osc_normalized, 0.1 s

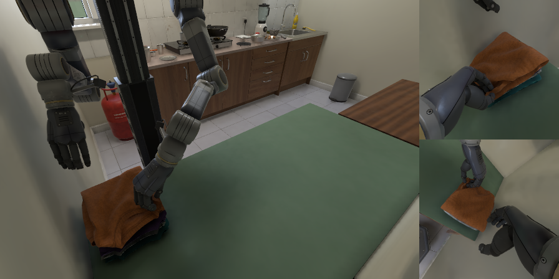R 295 -269 992, -14 -13 -98, 99 -4 -14, 59, tips 15 10 124, 21 84 125, 4 85 125, -12 85 122, -27 87 109. L 462 -141 886, 0 0 -100, -1 100 0, 7, tips 16 -39 122, 21 -59 124, 4 -61 124, -12 -59 122, -28 -61 109. Base. Camera 838 -180 1354, -67 42 -61, 54 84 -2

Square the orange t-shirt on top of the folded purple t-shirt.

[0.000, 0.000, 0.000, 0.000, 0.000, 0.000, -0.24, 0.000, 0.000, 0.000, 0.000, 0.000, 0.000, 0.000, 0.000, 0.000, 0.000, 0.000, 0.000, 0.000, 0.000, 0.000, -0.001, -0.004, -0.001, 0.000, 0.000, 0.000, 1.00, 0.000, 0.000, 0.000, 0.000, 0.000, 0.000, 0.000, 0.000, 0.000, 0.000, 0.000, 0.000, 0.000, 0.000, 0.000, 0.000, 0.000, 0.000]
